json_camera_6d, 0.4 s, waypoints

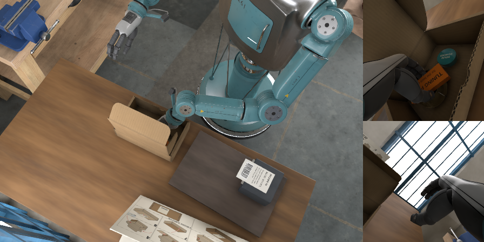R -206 -228 1149, -35 78 52, -40 38 -84, 54, tips 15 12 124, 21 82 125, 4 82 125. L -88 57 1294, -4 39 92, 83 -50 24, 40, tips 14 -19 124, 21 -74 125, 4 -74 125. Base. Camera 1252, 3 -38 -92
{"right": {"position": [-0.206, -0.228, 1.149], "rotation": [0.847, 0.501, -0.176, -0.397, 0.378, -0.837], "gripper": 0.054, "thumb": [0.015, 0.012, 0.124], "index": [0.021, 0.082, 0.125], "middle": [0.004, 0.082, 0.125]}, "left": {"position": [-0.088, 0.057, 1.294], "rotation": [-0.551, -0.777, 0.302, 0.833, -0.496, 0.244], "gripper": 0.040, "thumb": [0.014, -0.019, 0.124], "index": [0.021, -0.074, 0.125], "middle": [0.004, -0.074, 0.125]}, "base": [0.000, 0.000, 0.000]}

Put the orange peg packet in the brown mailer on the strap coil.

{"right": {"position": [-0.194, -0.194, 1.128], "rotation": [0.859, 0.485, -0.162, -0.390, 0.415, -0.822], "gripper": 0.055, "thumb": [0.015, 0.012, 0.124], "index": [0.021, 0.082, 0.125], "middle": [0.004, 0.082, 0.125]}, "left": {"position": [-0.088, 0.058, 1.294], "rotation": [-0.552, -0.778, 0.302, 0.833, -0.496, 0.244], "gripper": 0.041, "thumb": [0.014, -0.018, 0.124], "index": [0.021, -0.075, 0.125], "middle": [0.004, -0.076, 0.125]}, "base": [0.000, 0.000, 0.000]}
